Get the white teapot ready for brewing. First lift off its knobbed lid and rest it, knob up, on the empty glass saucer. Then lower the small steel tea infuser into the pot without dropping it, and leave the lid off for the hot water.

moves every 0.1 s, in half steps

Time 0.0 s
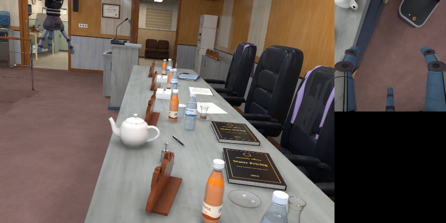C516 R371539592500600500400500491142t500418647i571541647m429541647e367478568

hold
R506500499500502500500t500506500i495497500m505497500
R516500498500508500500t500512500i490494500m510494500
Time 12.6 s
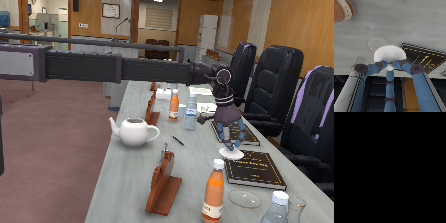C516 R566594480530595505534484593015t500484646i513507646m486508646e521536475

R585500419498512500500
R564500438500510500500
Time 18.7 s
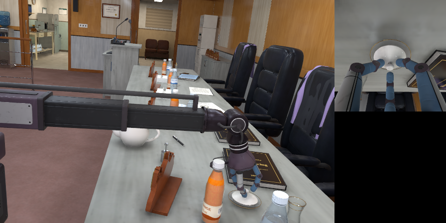C516 R578628469530595503539485591031t500477646i521511647m480511647e535569465

R500470500e498472500
R500450502e498454500
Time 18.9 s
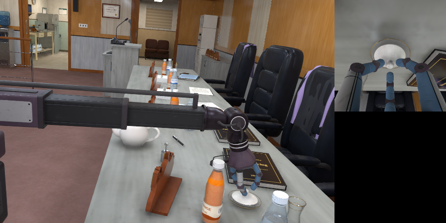C516 R578626469530595503539485591031t500477646i521511647m480511647e535568465

R500434502e496444501
R500426500e492440499
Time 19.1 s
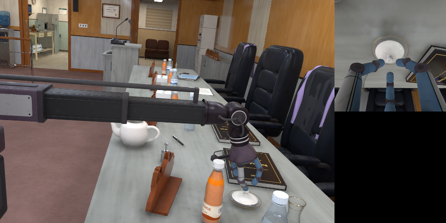C516 R578621469531595503539485591031t500477646i521511647m480511647e535564465

R500426500e494438499
R500430500e498438500
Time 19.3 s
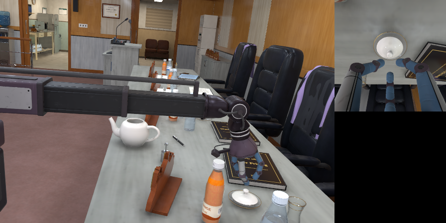C516 R579616469532595503539484591031t500477646i521511647m480511647e534559465

R500442500e504440501
R500460500e504458501
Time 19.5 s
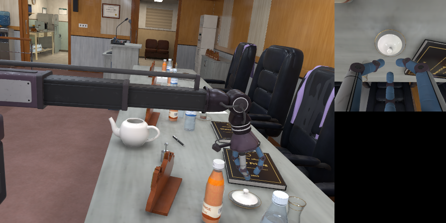C516 R578611469531595503539485591031t500477646i521511647m480511647e534554465

hold
hold
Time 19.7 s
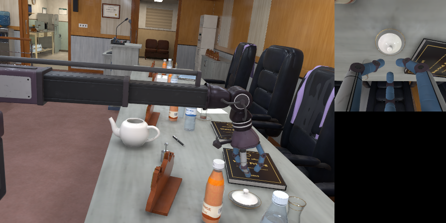C516 R578609469530595503539485591031t500477646i521511647m480511647e535551465

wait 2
R496500513
R490500526500496500500
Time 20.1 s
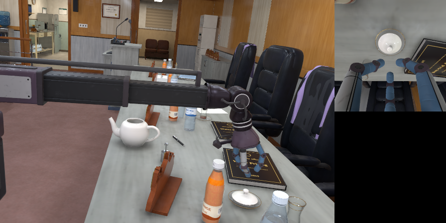C516 R578609470530595503539485591031t500477646i521511647m480511647e535551466

R479500550500494500500
R470500569500490500500
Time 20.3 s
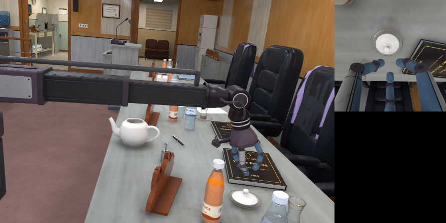C516 R577609473530595503538485591031t500477646i521511647m480511647e534551468

R457500593500488500500
R445500609500486500500
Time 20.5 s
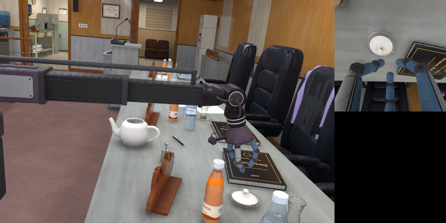C516 R575609479530595504535485592031t500477646i521511647m480511647e531551473

R436500617500484502500
R429502618501484504500
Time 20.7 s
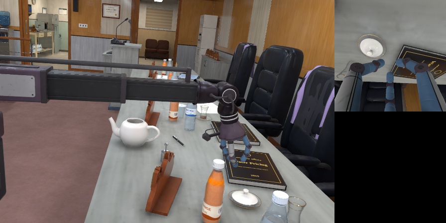C516 R570610488530595505532485594031t500477646i521511647m480511647e527551481

R422504613499484508500
R417506609498484512500
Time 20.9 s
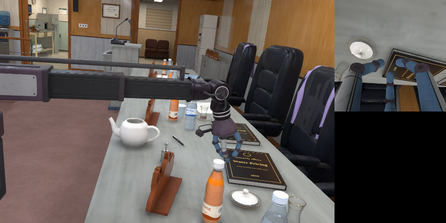C516 R564610498528596506528486595031t500477646i521511647m480511647e522551488

R410508604496484517500
R406510599495484519500
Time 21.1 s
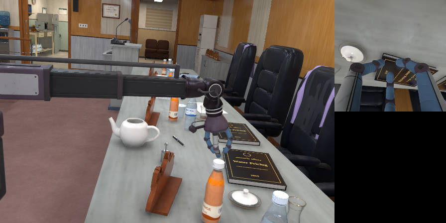C516 R557610506524597506524488596031t500477646i521511647m480511647e518551496

R398510592493484521500
R394508587491484524500
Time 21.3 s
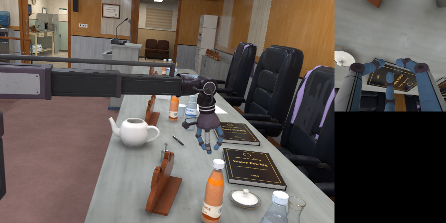C516 R549611514519598506520491597031t500477646i521511647m480511647e514551503

R388506579491484524500
R384504574493484521500
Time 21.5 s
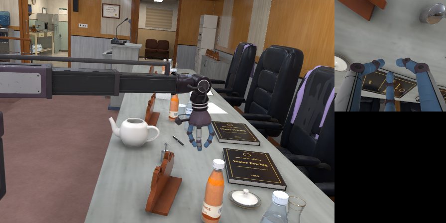C516 R541612521512599504516494598031t500477646i521511647m480511647e510551509

R378502567493484519500
R378502561494484517500
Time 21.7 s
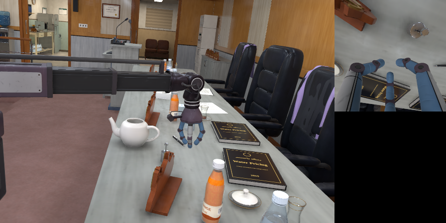C516 R531612526507600502512497599031t500477646i521511647m480511647e504551515

R384502552494486513500
R399500539497488509500
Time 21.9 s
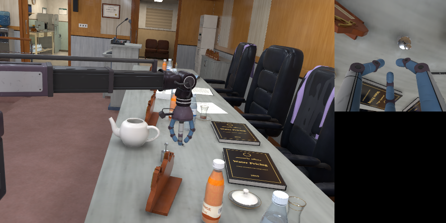C516 R521612531502600501508499600031t500477646i521511647m480511647e497551519

R419500528499490504500
R440500519
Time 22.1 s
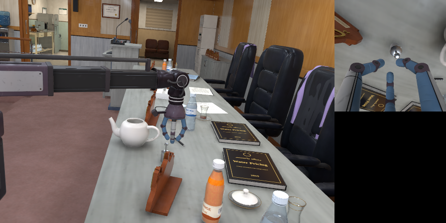C516 R514612533501600500505500600031t500477646i521511647m480511647e491551522

R463500512500496502500
hold
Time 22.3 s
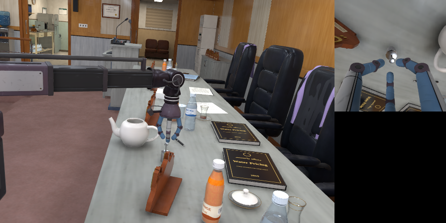C516 R510612535501600500504500600031t500477646i521511647m480511647e488551523

hold
hold
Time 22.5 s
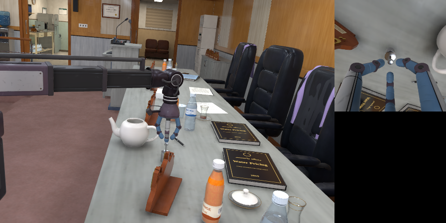C516 R509612535500600500504500600031t500477646i521511647m480511647e487551523

hold
R500500500
R500508500e500510500
R500522500e500524500
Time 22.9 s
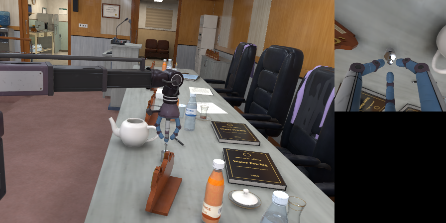C516 R509613535500600500504500600031t500477646i521511647m480511647e487551523

R500536500e500536500
R500536500e500536502
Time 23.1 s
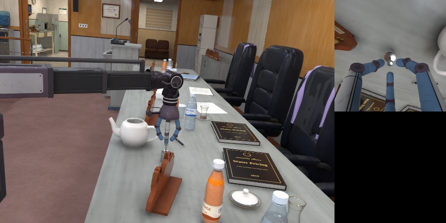C516 R509615535500600500504500600031t500477646i521511647m480511647e487553523

hold
hold
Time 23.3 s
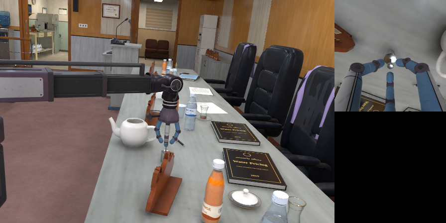C516 R509618535500600500504500600031t500477646i521511647m480511647e487556523

hold
R500500500
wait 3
R500502500
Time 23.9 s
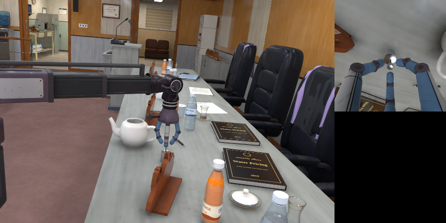C516 R509618535500600500504500600031t500477646i521511647m480511647e487556523

R500504500
hold
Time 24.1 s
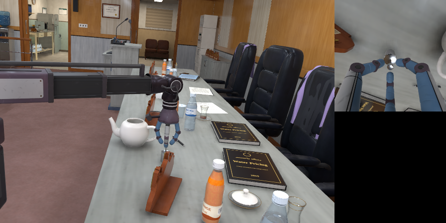C516 R509618535500600500504500600031t500477646i521511647m480511647e487557523

hold
R500500500
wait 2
Rt500504500i496498500m504498500
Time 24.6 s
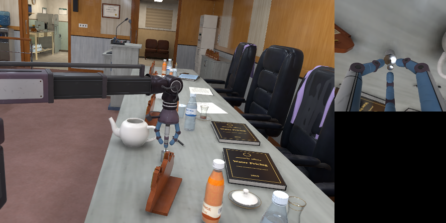C516 R509618535500600500504500600031t500477646i521511647m480511647e487557523

R502500502
Rt500504500i496498500m504498500
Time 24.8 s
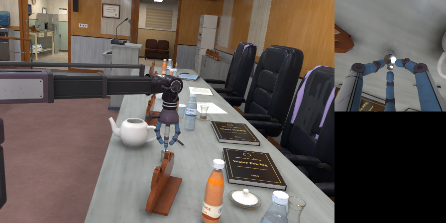C516 R509618535500600500504500600025t500480646i518510647m482510647e487557523

Rt500504500i496498500m505498500
Rt500504500i496498500m504498500
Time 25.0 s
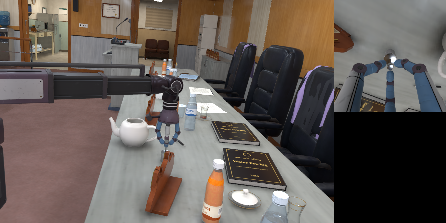C516 R510618535500600500504500600021t500482646i516509647m484509647e487557523

Rt500504501i496498500m505498500
Rt500504501i495498500m505497500
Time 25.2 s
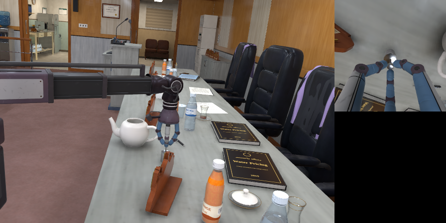C516 R510618535500600500504500600016t500484646i514508647m487508647e487557523

Rt500504500i495497500
Rt500502499i498499499m502499499
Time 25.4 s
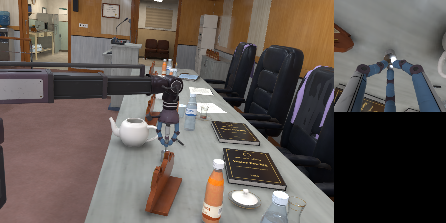C516 R510618535500600500504500600013t500486647i513507648m488507648e487557523

R500500500t500505497i494496496m506496496
Rt500508496i490494494m510494494
Rt500509495i489494493m512493493
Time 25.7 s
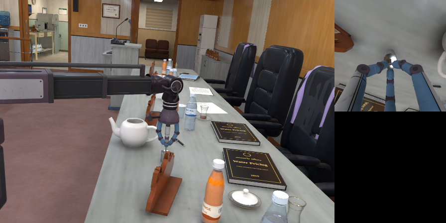C516 R510619535500600500504500600012t500486647i512507647m488507647e488557523

hold
Rt500508496i490494494m511494494
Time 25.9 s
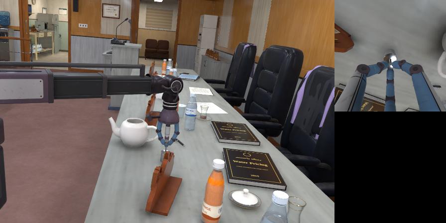C516 R510618535500600500504500600011t500487646i512507646m489507646e488557523

hold
hold
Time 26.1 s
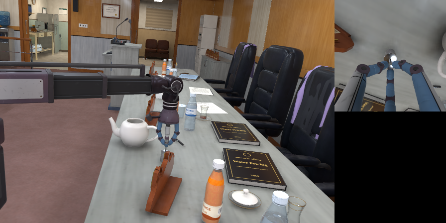C516 R510618535500600500504500600011t500487646i512507646m489507646e488557523

R500496500
R500486500e500486502
